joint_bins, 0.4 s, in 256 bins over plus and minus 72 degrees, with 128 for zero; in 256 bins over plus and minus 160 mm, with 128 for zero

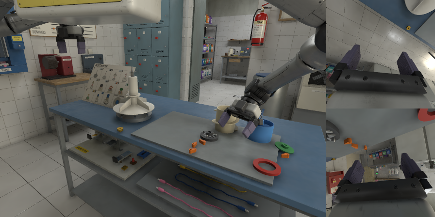R joints 15 66 -59 94 101 -76 50, 233 -384 117, -55 45 -71, -63 -77 0, 94. L joints 1 64 -4 144 72 -109 52, 289 344 375, 0 0 -100, 0 -100 0, 94. Torso joints 507. Base. Camera -438 -314 404, 90 27 -33, 29 -96 1

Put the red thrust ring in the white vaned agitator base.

125 125 125 98 136 106 91 255 128 128 128 128 128 128 128 255 128 128 128 128
